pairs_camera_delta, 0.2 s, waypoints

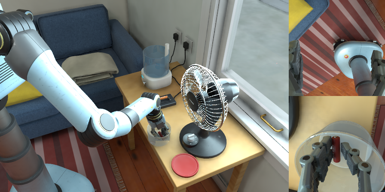R 79 184 1139, 24 71 66, -88 44 -15, 17. L -604 -230 1407, 4 76 65, 93 22 -31, 104. Camera 895, -4 -76 -65

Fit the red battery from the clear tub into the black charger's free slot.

R: position x=+0 y=+2 z=+1 rotation rx=+0.0 ry=+0.0 rz=+0.0 grip=-10 | L: position x=+0 y=+0 z=+0
